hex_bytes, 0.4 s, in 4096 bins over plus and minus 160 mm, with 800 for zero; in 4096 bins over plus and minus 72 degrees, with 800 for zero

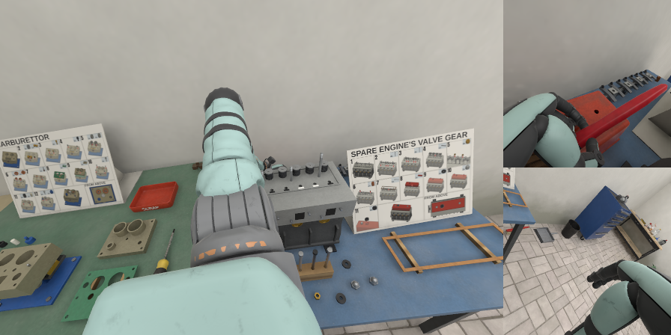R 444 292 -336, 0 100 0, 92 0 39, 81, tips 13 -10 103, 18 89 104, 3 90 105. L 92 558 566, 73 57 -39, -29 -25 -92, 4, tips 15 -27 90, 15 -49 90, 5 -38 52. Base. Head 80 39. Camera 1365, -9 64 77, 99 14 0

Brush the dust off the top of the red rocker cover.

8008008008008008000008008008008008008008008008009E1772A23782823875FFF800800800800800800800800800800800800800800
